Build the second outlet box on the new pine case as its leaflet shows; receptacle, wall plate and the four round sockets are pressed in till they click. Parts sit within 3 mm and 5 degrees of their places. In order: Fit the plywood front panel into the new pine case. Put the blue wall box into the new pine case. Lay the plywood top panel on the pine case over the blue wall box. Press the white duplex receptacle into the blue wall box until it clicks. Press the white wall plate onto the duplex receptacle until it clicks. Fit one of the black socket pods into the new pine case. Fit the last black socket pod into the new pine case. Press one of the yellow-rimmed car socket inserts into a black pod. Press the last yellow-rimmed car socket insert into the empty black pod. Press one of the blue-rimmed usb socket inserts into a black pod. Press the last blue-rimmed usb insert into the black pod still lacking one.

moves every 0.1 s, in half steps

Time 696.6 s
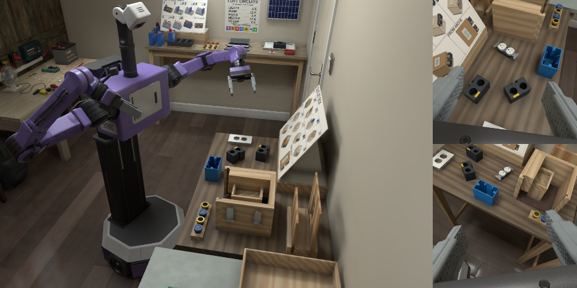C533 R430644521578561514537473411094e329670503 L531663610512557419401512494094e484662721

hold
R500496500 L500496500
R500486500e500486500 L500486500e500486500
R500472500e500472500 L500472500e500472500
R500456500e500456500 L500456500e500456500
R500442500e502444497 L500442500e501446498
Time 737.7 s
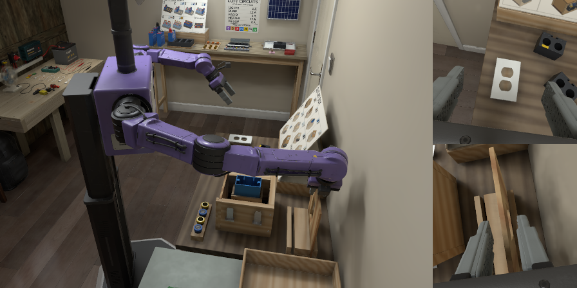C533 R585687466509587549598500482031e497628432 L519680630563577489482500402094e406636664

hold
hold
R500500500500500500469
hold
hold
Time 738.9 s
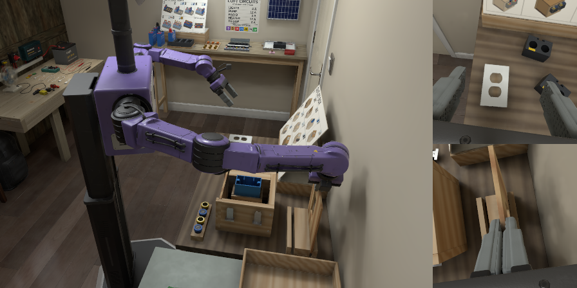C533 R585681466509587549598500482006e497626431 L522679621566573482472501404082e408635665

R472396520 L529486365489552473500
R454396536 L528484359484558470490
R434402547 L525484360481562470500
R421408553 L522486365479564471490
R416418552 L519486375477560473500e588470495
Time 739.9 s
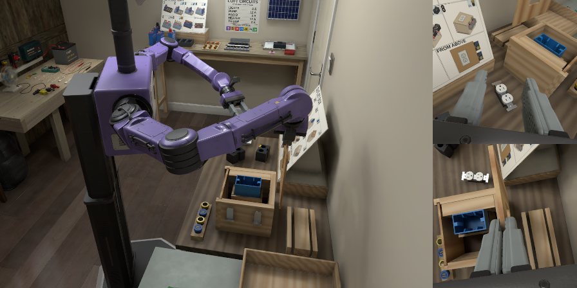C533 R556647483509587549598500482006e480614415 L530674569542538418411500455033e440629663

R383444544 L514476372462562484500e600602449
R383448544 L514478372460562488500e605610431
R393466541 L515480370462560491500e611602411
R406492535 L515480368463560494500
R429520527 L514482372465554498500
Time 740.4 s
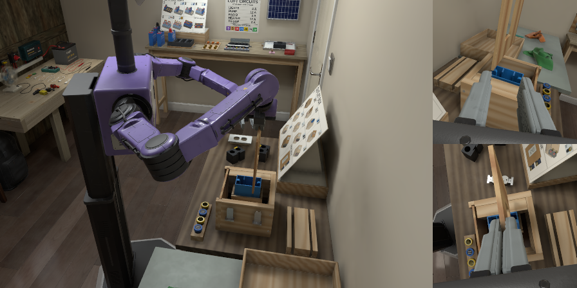C533 R534641492509587549598500482006e471614409 L533670543503513401400500497033e462648648

R456536516 L514484379471548500500
R477536506 L514488398477534501500
L512490419487522501500e552526412
L507494447493512500500e528522441
L505496472
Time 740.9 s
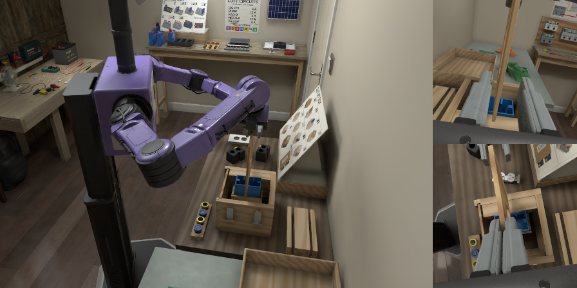C533 R530646493509587549598500482006e468616407 L535668525482501402402500518033e477655628

hold
hold
hold
L498500496
L495500482
L492498466499500502500
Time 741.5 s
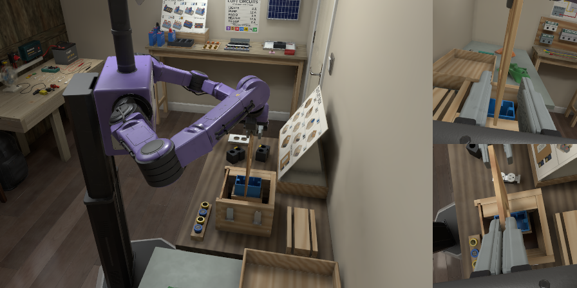C533 R530646493509587549598500482006e468616407 L536668524482500402402500518033e477656626

L490498454
L490498450
L491500453
L492500458
L495500472
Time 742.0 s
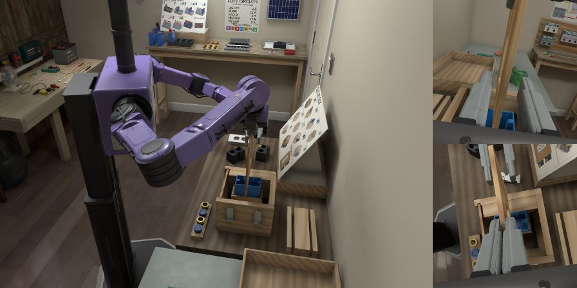C533 R530646493509587549598500482006e468616407 L534668514482500402402500518033e479657621

L497500483
L499500494
hold
hold
L500500500500500500467
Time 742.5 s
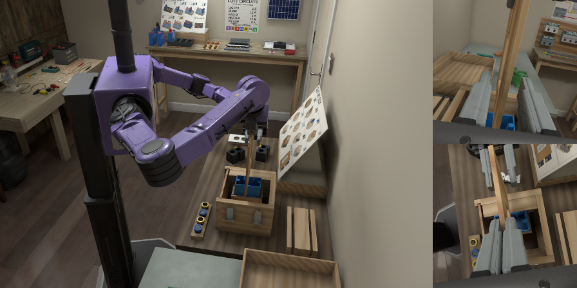C533 R530646493509587549598500482006e468616407 L533668512482500402402499518033e479658620

hold
hold
hold
hold
hold
R499500502500500500520
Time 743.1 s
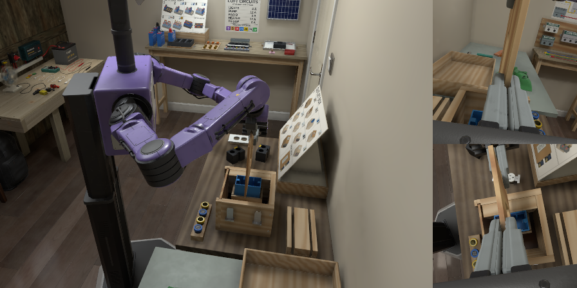C533 R530646493509587549598500482007e468616407 L533668512482500402402500518005e479658620

hold
hold
R500500500
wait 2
R500480500
R500460500 L499498502501500503500
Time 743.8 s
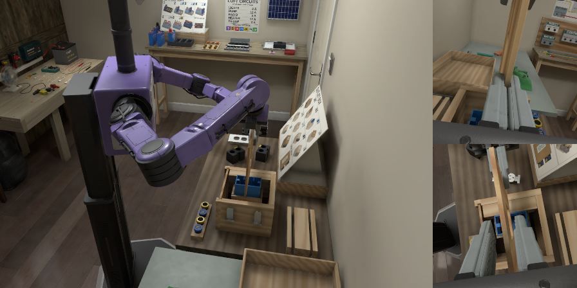C533 R530645493509587549598500482026e469616407 L533668512482500402402499518005e479658620

R500446500 L499504502501500513500
R499446502 L499510502505498525500
R499462502 L500520500507498543500
L500528500510498557500e498510496
R500492500 L500532500513498567500e498510496
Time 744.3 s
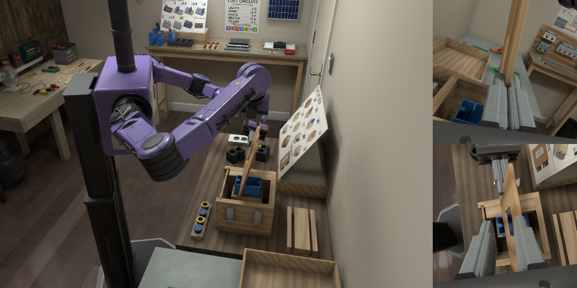C533 R530637493509587549598500482026e470613408 L533671512483501401405474516005e479658620

R498500499500500500511 L500534500513498569500e496512495
R496518495503500499500 L500532500514498572500e499508494
R493538493506500499523 L500534500514498572500e498510492
R491556489508500498500 L500534500514498572500
R490566486510500500515 L500534500514498572500
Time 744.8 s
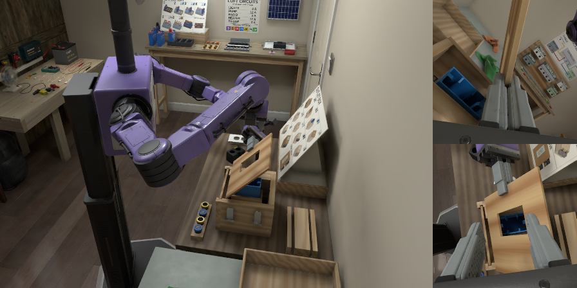C533 R529642492509585552598500482064e467616407 L534679512483503401430430510005e479660619

R488572485510500500500 L500534500514498572500
R488572485511500498510 L500532500514498572500e497510491
R489566488509500497500 L499534502512496571500
R491556489508500498500 L499534502513496569500
R493538493 L499540502511498563500e496518485
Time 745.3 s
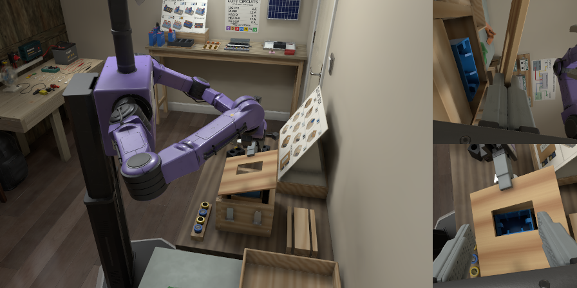C533 R527656489510581557598500482075e460623403 L534686512483505402472404500005e479661617

L502546501510498553500e497520479
R498508499 L500552500507498543500
L502550501506498533500
L500536500504500522500
L500518500
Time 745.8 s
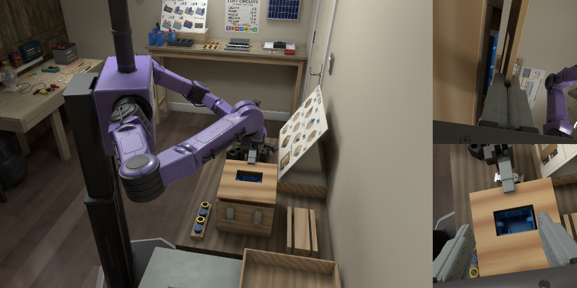C533 R527658489510581558598500482075e459624402 L534695512483506402498400495005e479664613

hold
hold
hold
hold
L499506502497500501500
L497512501
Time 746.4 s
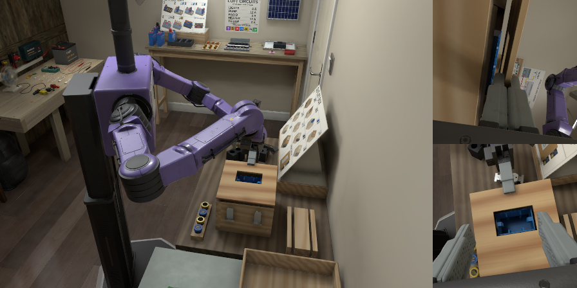C533 R527658489510581558598500482075e459624402 L534696512482506402499400494005e479664612

L497518501
L497518501
L499514502
hold
L500502500498500499500
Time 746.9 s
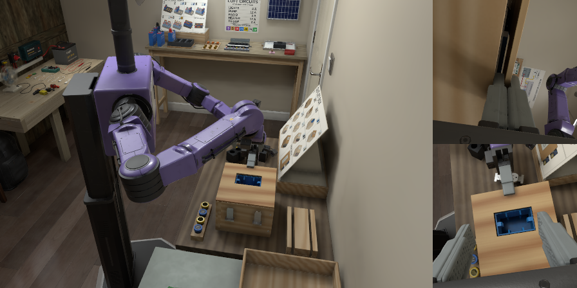C533 R527658489510581558598500482075e459624402 L533699513482505402499400495005e478666611

L500500500
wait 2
L500496500500500500510
L500492500500500500509
hold
L501500503
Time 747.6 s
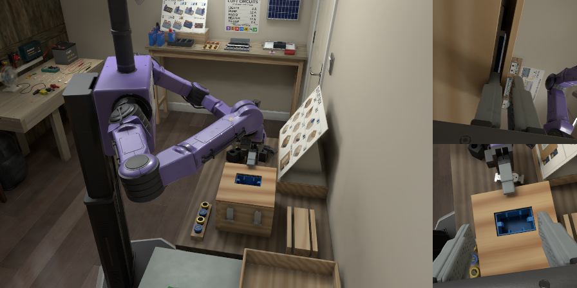C533 R527658489510581558598500482075e459624402 L533697512482504402499400496014e478666611

L502500508500500500500
L503500517
L503500524
L504500527
L504498527
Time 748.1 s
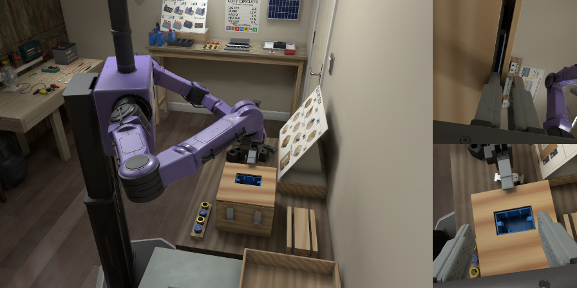C533 R527658489510581558598500482075e459624402 L534697516482504402499400496014e478666613

L504498527
L505498525
L503498524
L503500517
hold
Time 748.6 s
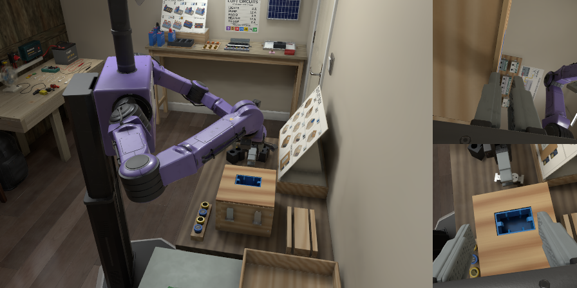C533 R527658489510581558598500482075e459624402 L535697520483505402499400496014e477665615

L501500503
hold
hold
R505514518498510503500 L502492518503498499500
R510532536497524508497 L505484539508496496500
R516550559493540514500 L503478570518492491500
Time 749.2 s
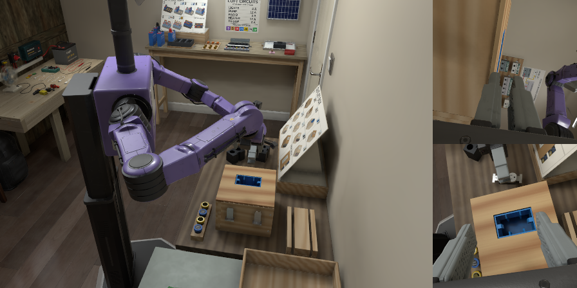C533 R528661492512582556597503475072e461623403 L535696524484507402498400493014e477664618

R519562571490552518497 L498478593530486484500
R519566578488560521500 L493480611542482478500
R519566576487566523496 L489484620550478473505
R517564572487568523500 L487484619555476472500
R517562567487568523496e591486569 L488484618556476470509
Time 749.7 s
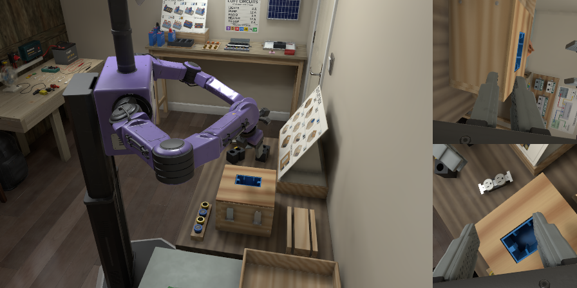C533 R532674507519589542576513437061e476618411 L534693546501539408485409461025e468651641

R517560564487568523500e588486574 L490484614556476470500
R517560564489568524496e587492586 L490486614556476470506
R515558563487568523500e582494589 L491486613558476472500
R515558563487568523496e578498599 L491484613558476472506
R512556564487568523500 L491482613558476472500
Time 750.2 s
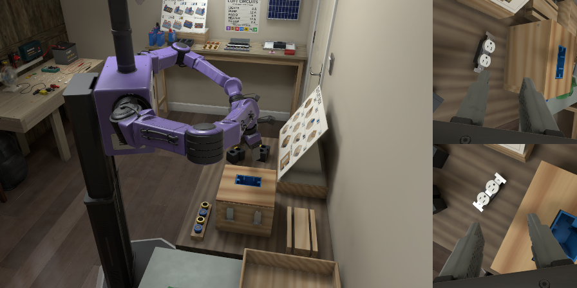C533 R536686519519595524536516408053e493617428 L532690569527568432478436427037e455633656

R512558564487568523496 L492482615558476472506
R511558566487568523500 L492480618558476472500
R512560568487568523500 L492478623558474472505
R512564571487568523500 L490474629558474472500
R511570570488566521500 L490472633556474470500
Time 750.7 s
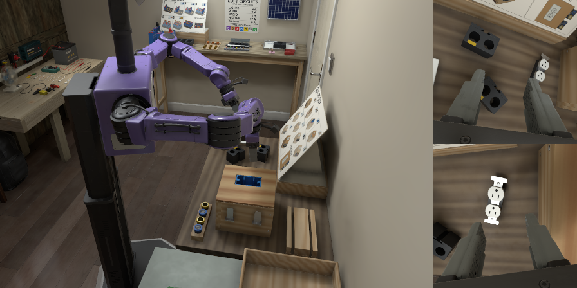C533 R538698533510599508487509401049e505620450 L530685593551580468483473405048e440624663

R507576561489562519500 L490472629551476474500
R505580547490554518500 L490474619543480479500
R503576531493540514500 L490478597532486485500
R502566516496526509500 L491484574523490491503
R501544506 L493490546
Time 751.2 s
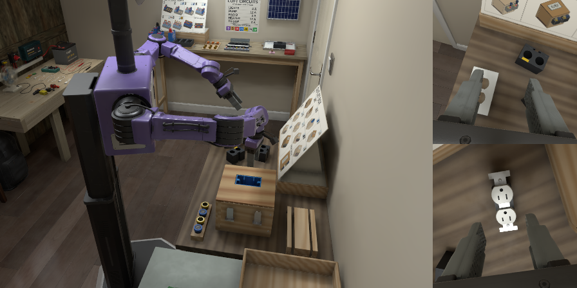C533 R539713541500600500457500410049e509630467 L528681614564577494492499400051e426625666

hold
R500508500
L501500503
hold
hold
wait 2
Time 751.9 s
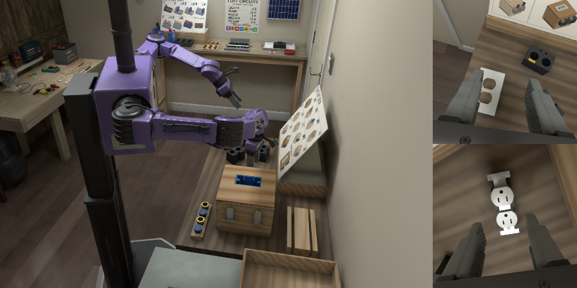C533 R539715541500600500456500410049e509631468 L528680616564577496493500400051e425626666

R500516500
R500536500
R500554500
R503564499500502500500
R503560499
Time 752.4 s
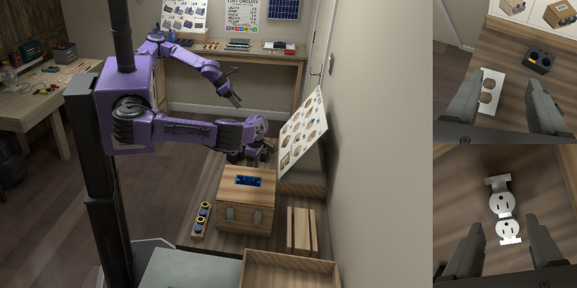C533 R540723541499600500455500411049e509635470 L528680616564577496493500400051e425626666

R501552498
R500542500
R500534500
R500524500
hold
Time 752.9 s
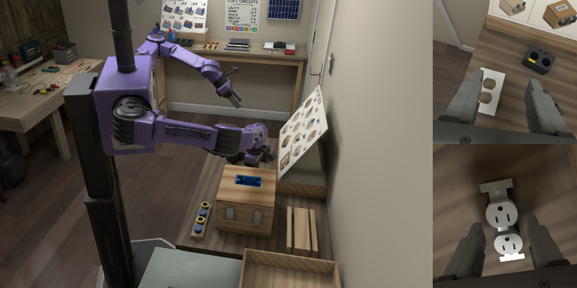C533 R540731541500600500455500411049e508641472 L528680616564577496493500400051e425625666

hold
hold
R498500499500500500460
R498500499500500500460
R500500500500500500468
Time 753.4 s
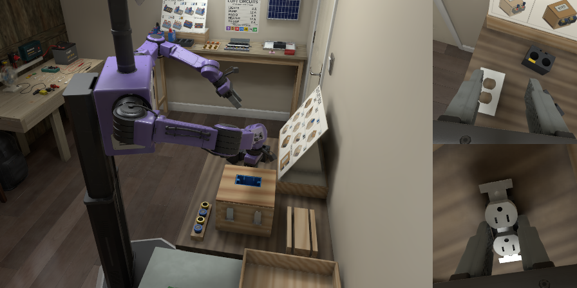C533 R540731541500600500455500411032e508641472 L528680616564577496493500400051e425625666

hold
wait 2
R500480500500496500500
R500460500500488500500
R500440500500474500500
R500432500500460500500
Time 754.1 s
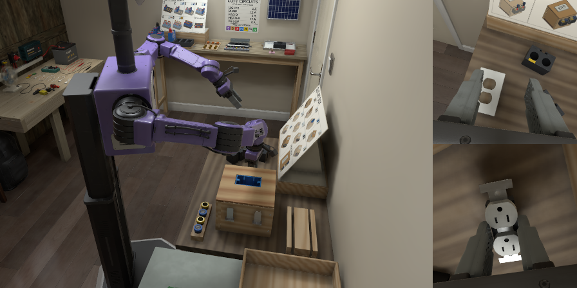C533 R540725541500600500463500407032e508638471 L528680616564577496493500400051e425626666

R500430500500446500500
R498428499500436500500
R500428500500430500500
R501430498500428500500
R501434498500428500500
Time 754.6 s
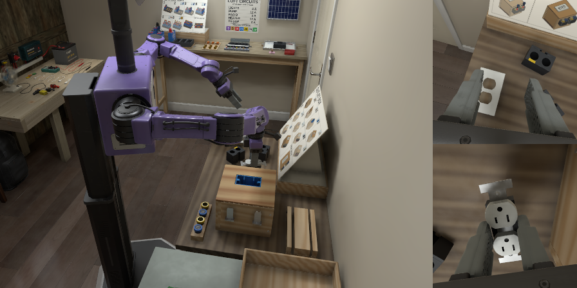C533 R540711541500600500508500400032e509628468 L528680616564577496493500400051e425626666

R499436497500428500500
R498438496499428502500
R499440494499428502500
R498442492500428500500
R498444489500428500500
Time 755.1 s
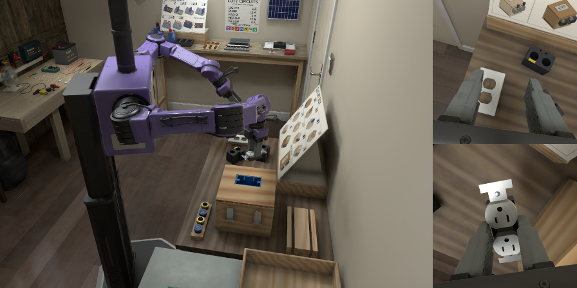C533 R540699540500600500555500417032e508620466 L528680616564577496493500400051e425626666

R496446485500428500500
R496446481500428500500
R497450476500428500500
R496452473500428500500
R492458468499428502500
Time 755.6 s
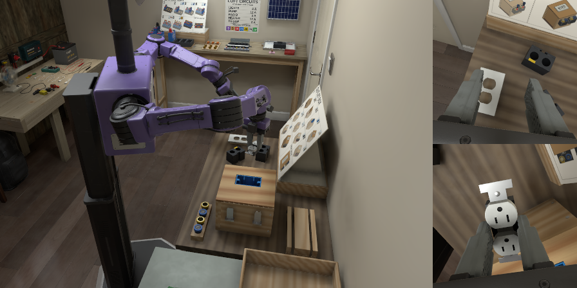C533 R539688536500600500589500454032e507613461 L528680616564577496493500400051e425626666

R493460464499428502500
R490466457499428502500
R493472454500428500500
R490478450500426500500
R490484447500426500500
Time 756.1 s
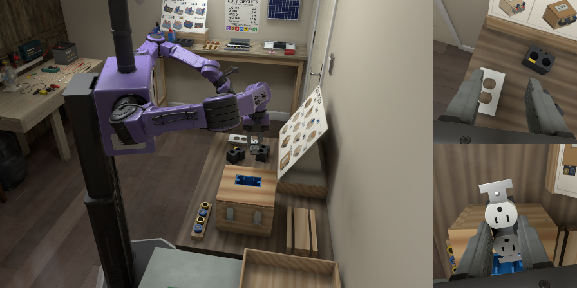C533 R537682527500600500600500504032e504607453 L528680616564577496493500400051e425626666

R490488447500428500500
R489492444500428500500
R489496444500428500500
R489500442499428502500
R490500440499428502500
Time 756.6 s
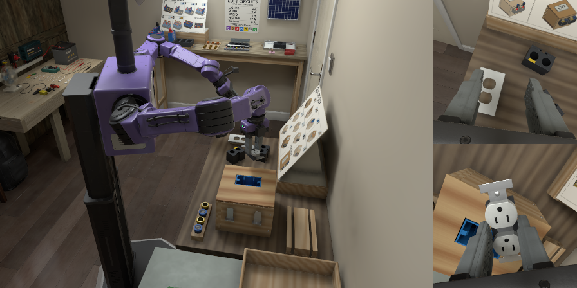C533 R535681516500600501585500552032e500605443 L528680616564577496493500400051e425626666

R488500439499428502500
R488502436500428500500
R488502436500428500500
R486510435498430499500
R488516439498432499500
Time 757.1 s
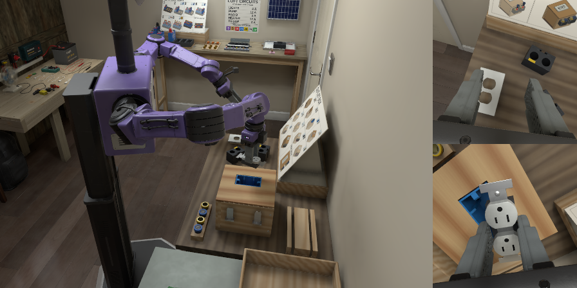C533 R532682503500600501549499587032e494605433 L528680616564577496493500400051e425626666

R489530449497438501500
R494538462499446502500
R496546478499460502500
R498546489500474500500
R499534494500486500500
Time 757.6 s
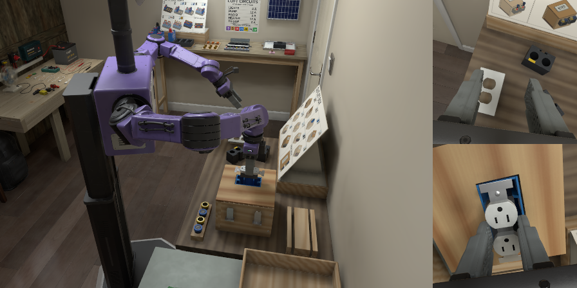C533 R531690497500600500520500598032e491607428 L528680616564577496493500400051e425626666

hold
hold
hold
hold
R500510500
R499518502501498498500
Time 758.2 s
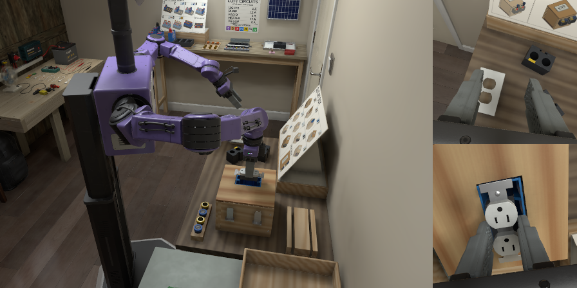C533 R531692496500600500518500598032e492608428 L528680616564577496493500400051e425625666

R499524502
R500526500
R498526499
R500524500
R500516500
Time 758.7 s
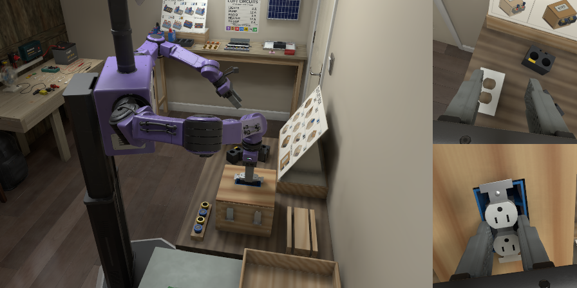C533 R531697496500600500517500599032e493610428 L528680616564577496493500400051e425626666

hold
hold
hold
hold
R500506500
R500512500
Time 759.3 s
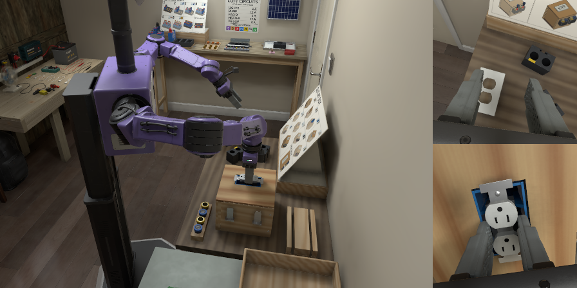C533 R531699496500600500517500598032e493611429 L528680616564577496493500400051e425625666

R500518500
R500520500
R500524500
R500528500
R500530500
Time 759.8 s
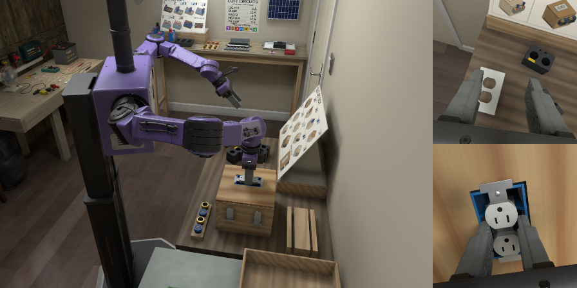C533 R531700496501600500517500598032e493612429 L527680616564577496493500400051e425625666

R500526500
R500516500501500503500
R500506500
R500498500
R500492500
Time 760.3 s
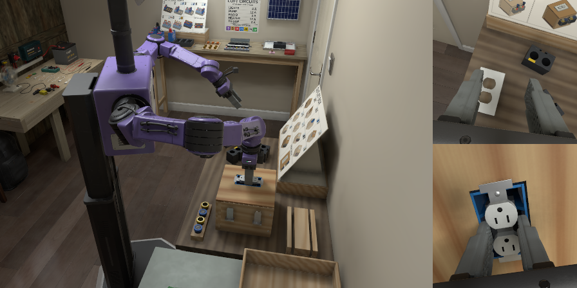C533 R531700496501600500517500598032e493611429 L528680616564577496493500400051e425626666

hold
R500492500
hold
hold
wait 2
R500504500
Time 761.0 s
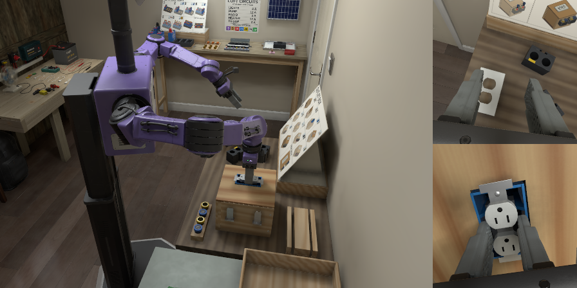C533 R531699496500600500517500598032e493611429 L528680616564577496493500400051e425626666

R500508500
hold
R500506500500500500513
hold
hold
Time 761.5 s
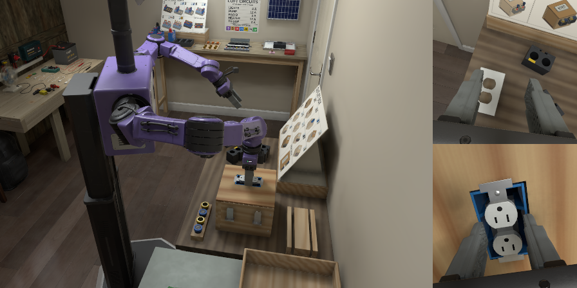C533 R531700496500600500517500598045e493611429 L528680616564577496493500400051e425625666

hold
hold
hold
R500482500500504500500
R500466500503508499500
R501460498507520500500e481498475
